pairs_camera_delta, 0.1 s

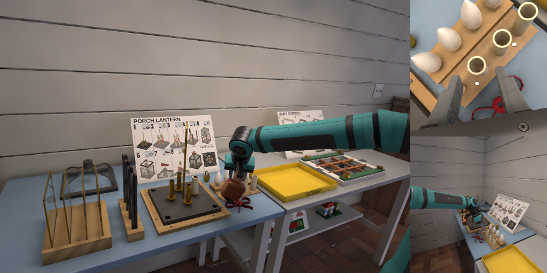R 131 166 978, 0 67 74, 99 12 -11, 42. Base. Camera 555, 7 -95 -31

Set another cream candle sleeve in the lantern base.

position x=-1 y=+6 z=+7 rotation rx=-0.6 ry=+0.4 rz=+0.1 | base forward=+0 left=+0 turn_left=+0.0
